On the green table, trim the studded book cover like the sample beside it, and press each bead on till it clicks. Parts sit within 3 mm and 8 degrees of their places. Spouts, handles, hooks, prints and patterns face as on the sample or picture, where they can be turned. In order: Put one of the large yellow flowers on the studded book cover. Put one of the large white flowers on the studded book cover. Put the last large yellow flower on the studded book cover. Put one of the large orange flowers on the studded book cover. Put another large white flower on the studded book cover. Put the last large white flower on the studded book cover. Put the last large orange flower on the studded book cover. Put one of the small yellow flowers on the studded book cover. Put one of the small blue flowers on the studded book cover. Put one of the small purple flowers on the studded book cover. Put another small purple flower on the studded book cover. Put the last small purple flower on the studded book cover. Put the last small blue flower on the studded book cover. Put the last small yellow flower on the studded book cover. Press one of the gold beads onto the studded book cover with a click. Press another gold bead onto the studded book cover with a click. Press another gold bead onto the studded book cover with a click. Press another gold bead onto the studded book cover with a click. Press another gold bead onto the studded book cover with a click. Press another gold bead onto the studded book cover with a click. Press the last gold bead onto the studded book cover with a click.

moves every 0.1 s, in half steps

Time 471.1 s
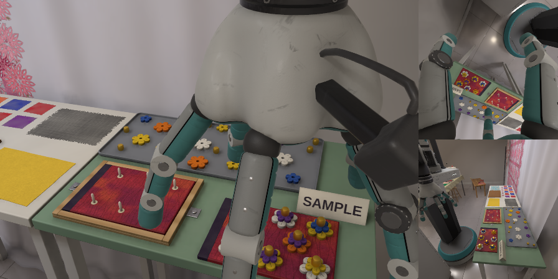C531 R511547302500600500424500565158t500410647i585472647m553573647r447573647l415472647e443411285

R498498499
R491498505t500504500i496501500m498497500r502497500l504501500
R479498515500502500500t500507500i493502500m496494500r504494500l507502500
R459498531500506500500t500510500i491503500m494492500r506492500l509503500
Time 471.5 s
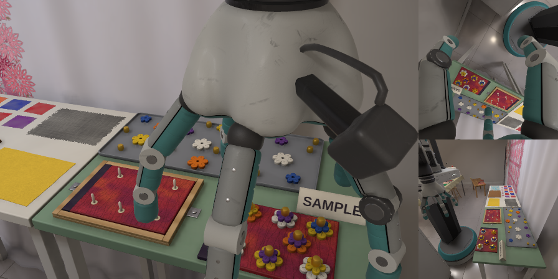C531 R508547304500600500425500566153t500416647i580474647m550568647r450568647l420474647e442410286

R441498547500508500500t500510500i490503500m494492500r506492500l510503500
R430500558500508500500t500509500i490503500m494491500r506491500l510503500
R424500563500510500500t500506500i490504500m494491500r506491500l510504500
R421498564502510501500t500505500i490504500m494491500r506491500l510504500
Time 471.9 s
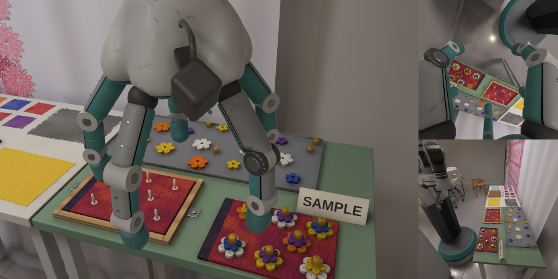C531 R493548317500600499430501571129t500426647i568478647m542558647r458558647l432478647e434407290

R421498564502508501500t500505500i490504500m493491500r507491500l510504500
R421498564502508501500t500507500i490503500m493491500r507491500l510503500
R420500566502510501500t500508500i489503500m493491500r507491500l511503500
R420500566502510501500t500508500i489503500m493491500r507491500l511503500
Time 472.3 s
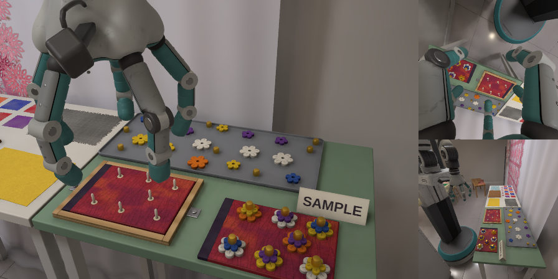C531 R475548332501600500435501576106t500434647i556482647m534547647r466547647l444482647e426405293

R421500564502508501500t500508500i489503500m493491500r507491500l511503500
R424498562502508501500t500509500i489504500m493491500r507491500l511504500
R428498557501510503500t500509500i489504500m493490500r507490500l511504500
R441498547501508503500t500509500i489504500m493490500r507490500l511504500
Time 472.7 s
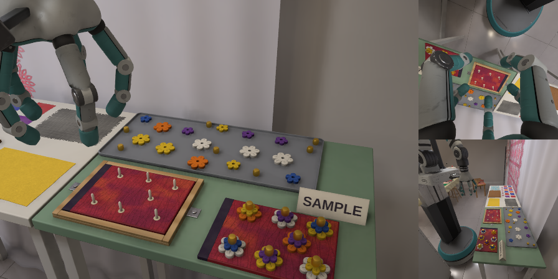C531 R459548346500600500441501580081t500445647i543486647m526537647r474537647l457486647e420405297

R460498533502504501500t500509500i488504500m493490500r507490500l512504500
R478500517502502501500t500510500i494502500m497495500r503495500l506502500
R491500505t500511500i494502500m497495500r503495500l506502500
Rt500512499
